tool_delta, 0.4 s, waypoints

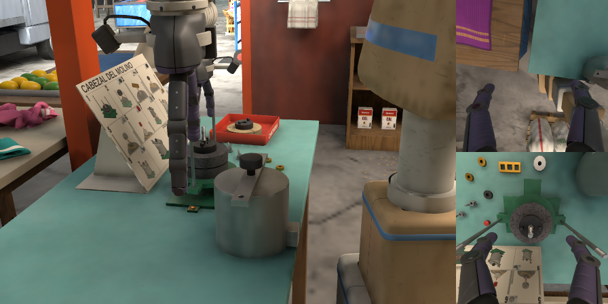R -68 342 1110, 0 100 0, -23 0 -97, 120, tips 0 -69 146, 0 68 147. L -50 193 508, 0 100 0, 3 0 100, 126, tips 0 75 146, 0 -74 147. Base. Camera 522, -1 36 93, 100 3 0

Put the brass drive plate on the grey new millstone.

R499501496500501500499t500500500i500500500 L501500500500500500500 B500500500
